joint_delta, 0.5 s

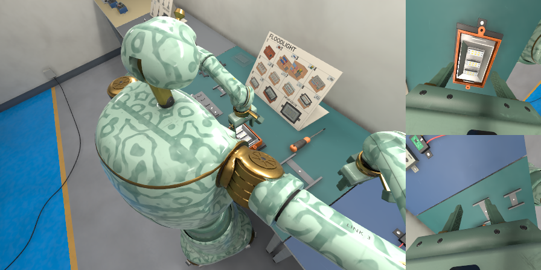R joints 60 99 -63 129 117 -95 3, 308 -430 189, 0 1 -100, -84 54 0, 52. L joints 92 10 -108 109 104 -88 19, 348 -7 98, 1 0 -100, -95 31 -1, 84. Torso joints 346. Base. Camera -95 -334 855, 34 49 -81, 65 -74 -18

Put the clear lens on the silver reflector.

R500500501502500499502500 L500501500502499500501500 B494556433
